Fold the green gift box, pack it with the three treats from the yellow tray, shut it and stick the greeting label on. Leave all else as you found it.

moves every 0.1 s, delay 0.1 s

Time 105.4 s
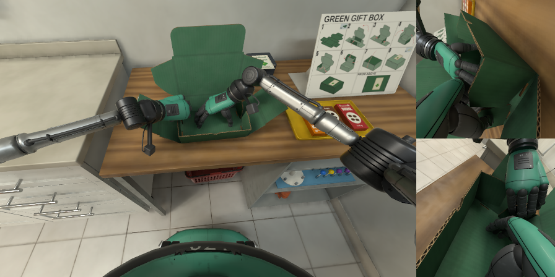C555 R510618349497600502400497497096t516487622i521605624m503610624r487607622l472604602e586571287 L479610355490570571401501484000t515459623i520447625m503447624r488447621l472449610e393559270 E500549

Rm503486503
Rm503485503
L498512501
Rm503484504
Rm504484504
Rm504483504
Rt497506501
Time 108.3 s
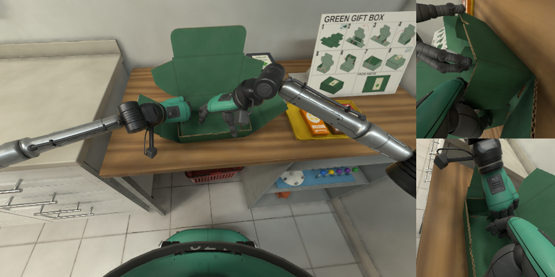C555 R512602334500600500412500547096t516488623i521605624m504606625r487607622l472604602e602567278 L480611354489568573401502483000t513459623i521447625m503447624r488447621l472449610e393561269 E500549

R499501512 L498515501500500502500
R499501509t499501500 L498515501500500502500
L498514501499499501500
hold
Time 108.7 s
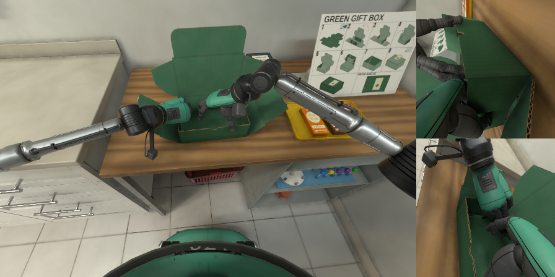C555 R511602338500600500412500547096t516487623i521605624m504606625r487607622l472604602e600567280 L480611354489565575401501484000t513458623i521447625m503447625r488447621l472449610e393562268 E500549

Rt498501500
hold
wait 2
R500502503
R500503504
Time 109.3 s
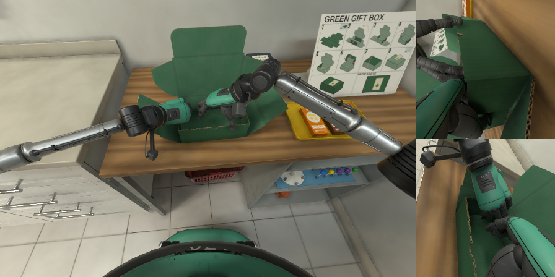C555 R511602338500600500412500547096t515488623i521605624m504606625r487607622l472604602e600567280 L480611354489565575401502483000t513458623i521447625m503447625r488447621l472449610e393562268 E500549

hold
R500501502
Rt500502500
hold
Rt500504500
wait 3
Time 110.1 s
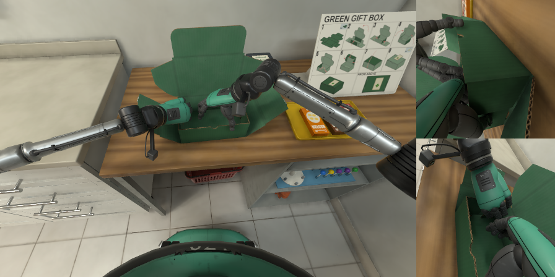C555 R511602339500600500412500547096t516491623i521605624m504606625r487607622l472604602e600568280 L480611354489565575401502483000t513458623i521447625m503447625r488447621l472449610e393562268 E500549

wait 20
R500501503
hold
L498514501499500501500
L498514501503499502500
L498514501507499503500
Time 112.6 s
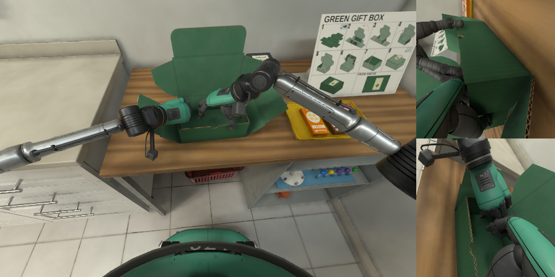C555 R511602339500600500412500547096t516491623i521605624m504606625r487607622l472604602e599568280 L480611354489565575401502484000t512458623i521447625m503447625r488447621l472449610e393562268 E500549

L498513500507499503500
L498512501506499503500
L498511501503499502500
hold
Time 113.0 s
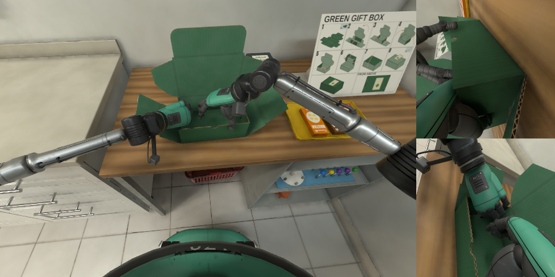C555 R511602339500600500412500547096t516491623i521605624m504606625r487607622l472604602e599568280 L480611354487555582401502483000t512458623i521447625m503446625r488446621l472449610e393567264 E500549

hold
hold
L498510501501500501500e501503500
L498511501503500502500e502505498
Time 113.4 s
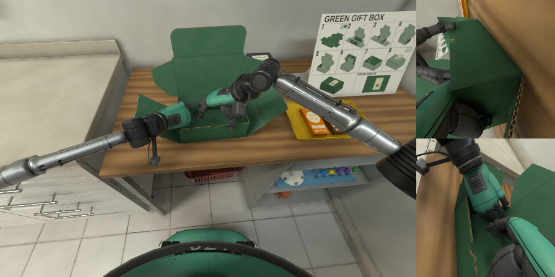C555 R511602339500600500412500547096t516491623i521605624m504606625r487607622l472604602e599567280 L480611354487554583401502483000t512458623i521447625m503446625r488446622l472449610e393567264 E500549

hold
hold
hold
hold
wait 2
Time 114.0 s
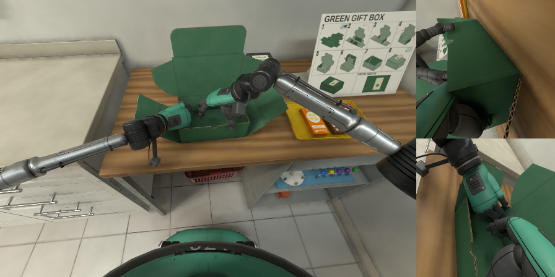C555 R511602339500600500412500547096t515491623i521605624m504606625r487607622l472604602e599568280 L480611354487552585401501483000t512458623i521447625m503446625r488446621l472449610e393568263 E500549

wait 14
Rt498501501
hold
hold
Rt499501500
hold
hold
hold
Rt499502500
hold
Rt499502501
hold
hold
hold
Rt499501500
R499501502
Rt500501500
hold
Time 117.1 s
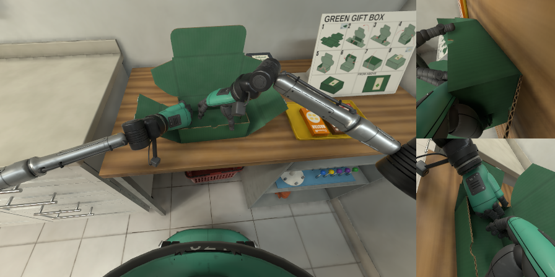C555 R511602339500600500412500547096t515491623i521605624m504606625r487607622l472604602e599568280 L480611354487552585401501483000t512458623i521447625m503446625r488446621l472449610e393568263 E500549

hold
Rt499501500
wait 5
Rt498501500 Lm502511494
hold
hold
hold
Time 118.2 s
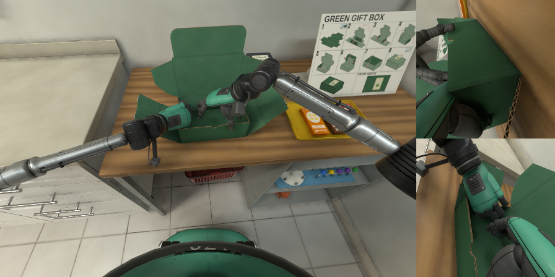C555 R511602339500600500412500547096t516491623i521605624m504606625r487607622l472604602e599568280 L480611354487552585401501483000t512458623i521447625m505446625r488446621l472449610e393568263 E500549

hold
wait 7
R510481499500494500500t499507502i500490501m500495500r500495500l500497502 Lt508469484i499517492m499510495
R521464498500489501500t499506502i500485502m500489500r500489500l501493504 Lt507472486i499515493m499509495
R536467503501488504500t499504501i500485501m500488500r500488500l501492504 L498509502500499501500t507475488i501514494m499508496r500503499
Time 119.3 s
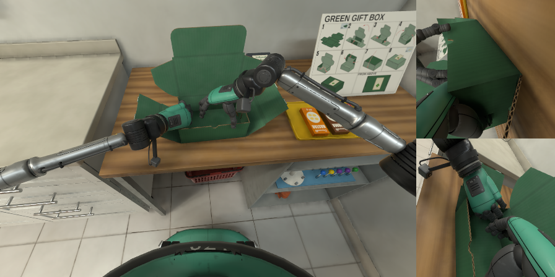C555 R514597338500600501410499543091t515494624i521599625m504603625r487604622l472603603e600566280 L480611354487552584401501484000t512458623i518447625m505446625r488446621l472449610e394568263 E500549

R547481509501490506500t500499500i500487500m500488500r500488500l501491504 L498508502501499501500t507477490i502513495m500507497
R554489513501491508500i500489500m500488500r500488500l500491504 L498508502t506478491i499512495
R555492514501491509500t500499500i500496500m500488500r500488500l500492502 L498507502501499501500t506479491i498511495
R556493515501491508500t500501500m500501500l500491501 L498506502502499501500t506480492m501506497
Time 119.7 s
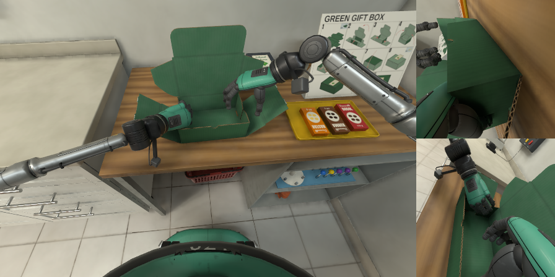C555 R533589342490599502405490528074t515495624i521582626m504587625r487587622l472591609e610562274 L480611354486551585401501483000t512459623i521446625m504446625r487446622l472449610e393568263 E500549

R556493515501491508500t500509501i500497500m500502500r500495500l500494500 L498505502i499511496
R555493515501491508500t500501500i500498500m500497500r500498500l500502499 L498504502502499502500t505481492i499510496m500506497
R555493515501491508500t500505500i500498500m500495500l500500499
R555493515502491508500t500508499m500495500e498494508 L498503501502499501500
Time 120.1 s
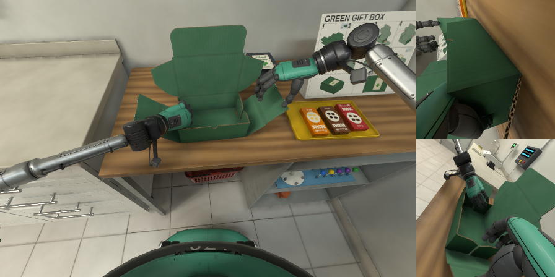C555 R556585347477597502404477516068t515499625i521581626m504584625r487581622l473586609e615560269 L480611354485550585402501483000t513459624i521446625m504446626r487446622l472449610e394568263 E500549

R554494515502491508500m500497500e495491513 L498503501503499501500
R548500513501492508500t500509500 L499502501
R539510510501494508500t500503500i500497500m500497500
R524528505501498509500t501511499i500493499m500496499
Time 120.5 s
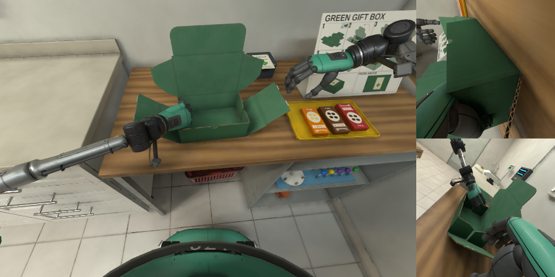C555 R577584353464593501407464503056t515509625i521580626m504580625r487581622l473583609e613557273 L479610353485549586402501482000t513459624i521446625m503446626r487446622l472449610e394569262 E500549

R510540502500501509500t500503500i500501500m500501500
R502531500500502505500i500503500m500502500
R499512500500501501500 L498503501
hold
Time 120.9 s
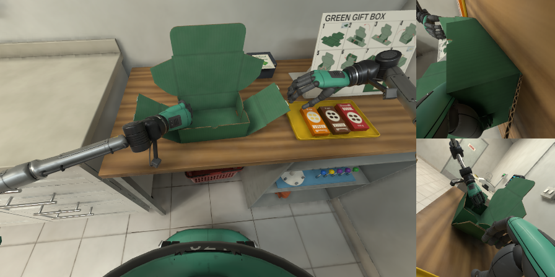C555 R581596354454589502411454504051t515513625i521580625m504580625r487581622l473583609e608561275 L479610353485548586402501482000t513459624i521446625m503446626r487446622l472449610e393569262 E500549

hold
R500500500
Lt504482493
R500499499 L499503501
hold
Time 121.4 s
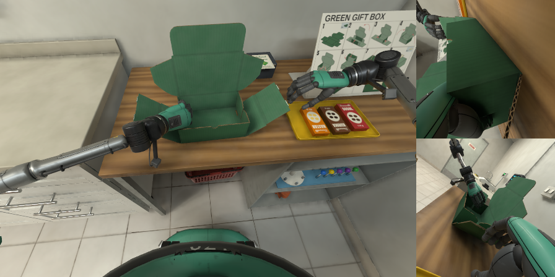C555 R581596354455589502411455504052t515513625i521580625m504581625r487581622l473583609e608561275 L479610353485548586402501482000t513459624i521446625m503446626r487446622l472449610e394569262 E500549

R500499499
hold
hold
R485498498500499500500 L499503501502499501500
R469494497500498499500 L499502501503499501500
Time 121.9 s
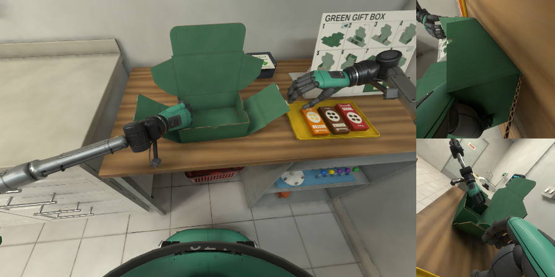C555 R581596353455589502411455504052t515513625i521580625m504581625r487581622l473583609e609561275 L479610354485548586402501482000t513459624i521446625m503446626r487446622l472449610e394569262 E500549

R462486498500495497500
R462480499500493496500e496495507 Lt503481492m501505497
R459481500500493496500
R458487499500494496500
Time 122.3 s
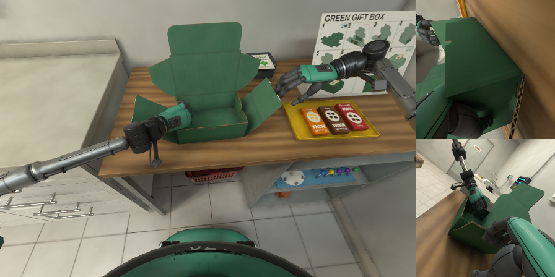C555 R568590353457590500410457498052t515513625i521580625m504580625r487581622l473583609e608562275 L479610354484546587402501482000t514459624i521446625m504447625r487447622l472449610e394570262 E500549

R459495499499496496500m499500501
R462501498499497497500t500499500i500501500m499500501r500501500l500501500
R466502498500498498500
R470503496t500498500i500503500m500503500r500503500l500502500
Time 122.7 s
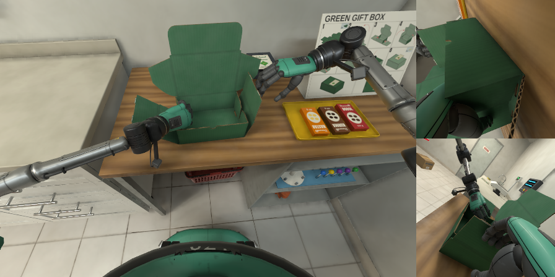C555 R551586352462592497408462492052t515513625i521580625m504580626r487581622l473583609e605563279 L480610354484546587402501482000t513459624i521446625m504446625r487447622l472449610e394570261 E500549

R472507496t500498500m500504500l500502500
R474511497t500498500m500504500
R477515497500500499500t500498500i500502500m500505500r500502500l500502500e495505501 Lt502482492
R479519497500500498500m500502500
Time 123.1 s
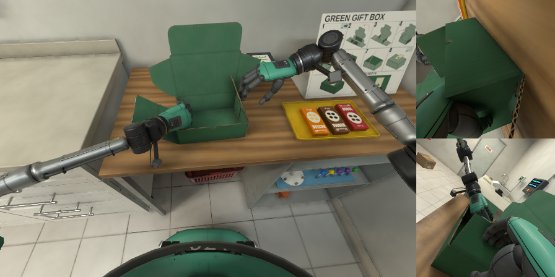C555 R539589350463593497408463491057t515511625i521582625m504584626r487584622l473586609e601566280 L479610354484546587402501482000t513459624i521446625m504446625r487447622l472449610e394570261 E500549

R483522498501500496500i500503500
R486522498501500494500m500501500
R492514499m500501500
Ri499500500
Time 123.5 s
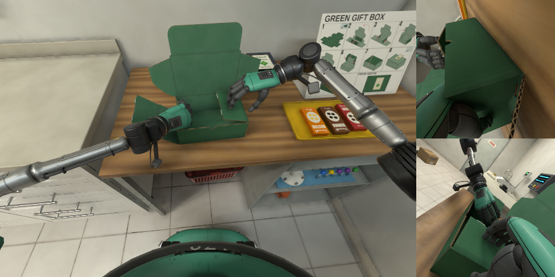C555 R532597350468595497406468491059t515510625i521585625m504584625r487585622l473587609e599568280 L479610354484546587402501482000t513459623i521446625m504446625r487447622l472449610e394570261 E500549

R500501500i500499500
Rm500501500
R500501500501500499500t500501500i500498500m500499500r500498500l500498500 Lt502478491i499512495m500506497r501503499
R498505502507501496500t500504500i500498500 Lt504468483i498518492m501510495r501505498
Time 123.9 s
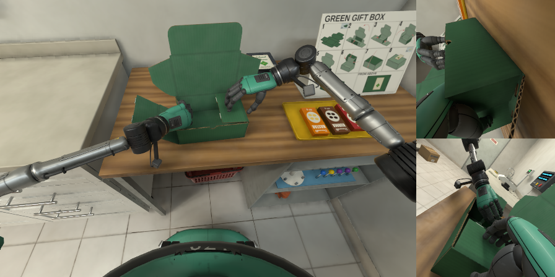C555 R531599349469595498405469491060t515510625i521584625m504585625r487585622l473587609e599568280 L479610354484546587402501482000t513459623i521446625m504446625r488447622l472449610e394570261 E500549

R497509503514502494500t500509499i500496500m500497500 Lt504466482i498519491
R496511504518503493500t501513499i500493500m500496500
R497511505518503492500t500501500i500497500m500498500r500497500l500496500 Lt503466481
R498510505518503492500i500496500m500495500r500495500l500494500 L499503501t503466481m500510494
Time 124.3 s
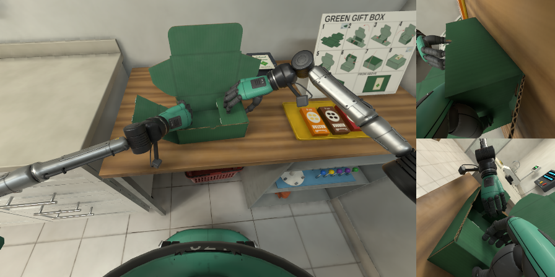C555 R530602351478596518403479489048t515518624i521580625m504581625r487583622l473585609e602569277 L479610354484546587402501482000t514459624i525446625m505447625r488447622l472449610e394570261 E500549

R498509505518502492500t500506500m500499500r500494500l500494500
R499508505518501492500t500507499
R501507506518501492500t500508499i500496500m500501500r500496500l500497500 Li495520490
R501507506517501493500i500495500m500499500r500497500e508498493
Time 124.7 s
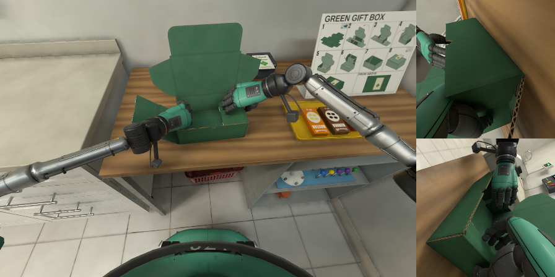C555 R530605354489590543401494488044t516520624i521580625m504580625r487577622l473578609e606570273 L479610354484546587402501482000t514458623i524446625m506447625r488447622l472449610e394570261 E500549

R501507506515501493500i500494500m500498500l500498500
R502506505514500493500m500497500r500498500l500498500
R503506505512499494500t500503500i499495499r500498500
R504506504509499496500t500504500m500498500r500498500l500498500
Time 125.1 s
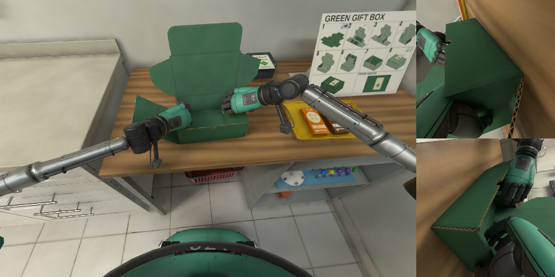C555 R531607357498579561401507489038t515524624i521577625m504578625r487574622l473576609e608569270 L479610354484547587402501482000t513458623i522446625m506447625r488447622l472449610e394570261 E500549

R506506504505500498500i500496500m500498500r500498500l500498500
R508506504503500499500t500503500i500496500m500498500r500498500l500498500
R508505503t500503500m500498500r500497500l500498500
Ri500495500m500498500l500498500
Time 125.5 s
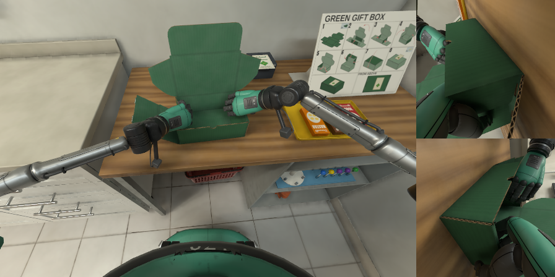C555 R533609359500574567401510489032t516528624i521575625m504575625r487571622l472574609e610570268 L479610354484547587402501482000t513458623i522446625m506447625r488447622l472449610e394570261 E500549

Rt500504499i500494500m500497500r500498500l500497500
R500500500t500505499i500493499m500497500r500498500 L500500500500500500500
Rt500506499i500492499m500497500r500498500l500498500
Rt500506499i500492499m500497500r500498500l500498500
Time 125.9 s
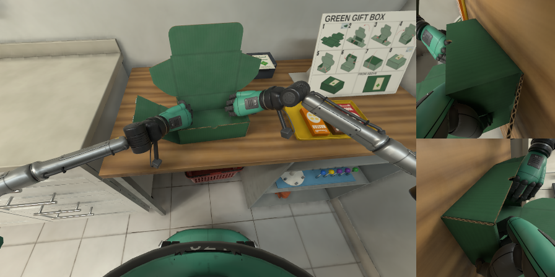C555 R534609359500574567401510489024t516533623i521572625m504572625r487569622l472571609e610570267 L480610353485547587402501482000t513458623i522446625m506446625r488447622l472449610e394570261 E500549

Rt500506499i500492499m500497500r500498500l500498500
Rt500507498i500491498m500497499r500498500l500497500
Rt501509497i500490498m500497499r500497500
Rt501510497i500489498m500497499l500498500 Lm499511494r501506497
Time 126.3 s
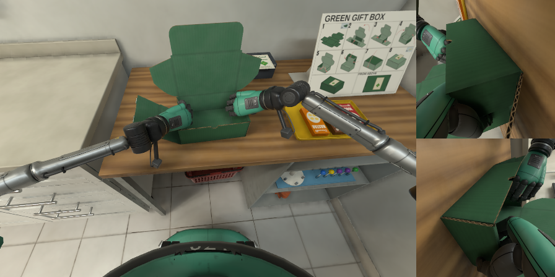C555 R534609359500574567401510489020t516534623i521571625m504568624r487566622l472568609e610570267 L480610353484547587402501482000t513458623i522446625m506446625r488447622l472449610e394570262 E500549

R501501501t501511497i500489498 L498501500501500500500
R501502501t501512496i500488498m500497500 L497502500502500501500
R502502501500500501500t501514495i500487497r500499500l500499500 Lm501510495
R503502501500500504500t501515495i500485497m500496499 L498502501
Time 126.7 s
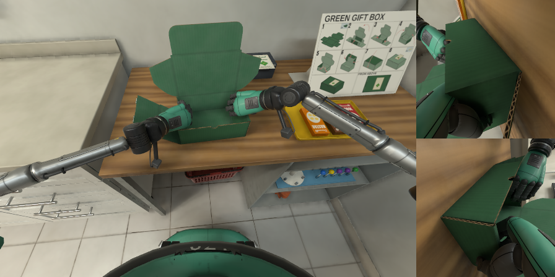C555 R534609359500574567401510489018t516535623i521571626m504567625r487564622l472566609e610570267 L479610354484546587402500481000t513458623i522446625m503447625r488447622l472449610e394570261 E500549

R503502502499500506500t501516494r500499500l500498500
R503501502499500507500t502516494i499484496m500495498 L498502501502500500500
R502500502499500507500t502517493
R502500501499500507500t503518493i499482495m500493498r500496499
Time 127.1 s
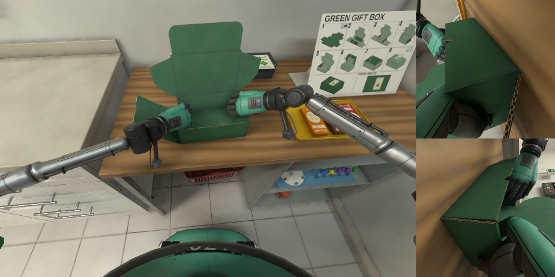C555 R534610359492574566401500488017t515536622i521570626m504567625r487564622l472565609e611570266 L479610354483546587402500481000t513458623i522446625m504446625r488447622l472449610e394570261 E500549

R502499501499500507500t503519493
R502499501499500507500t504520492r501495498
R502499502500501508500t504521491i499482494m500492497l500499500
R502498502500501508500t505522490i499481494r501494498
